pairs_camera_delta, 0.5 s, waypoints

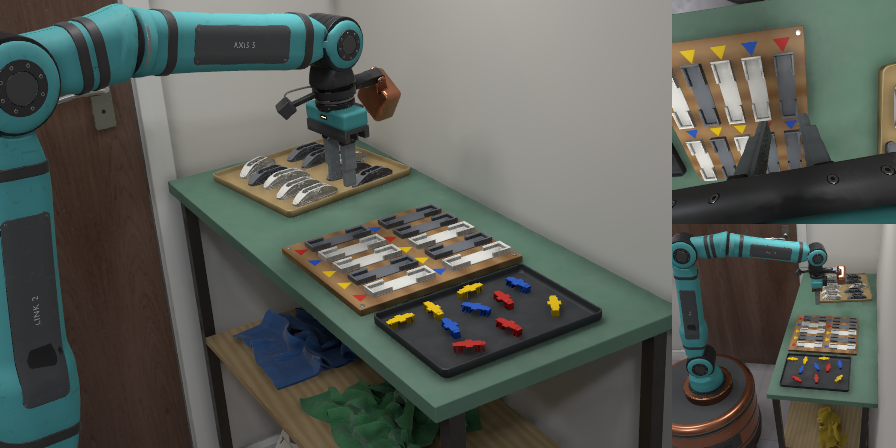R 10 -80 1744, 9 91 40, -57 -28 77, 31. Camera 761, -9 -91 -40

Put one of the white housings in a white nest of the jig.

position x=-53 y=-13 z=+225 rotation rx=-0.2 ry=-4.5 rz=-1.7
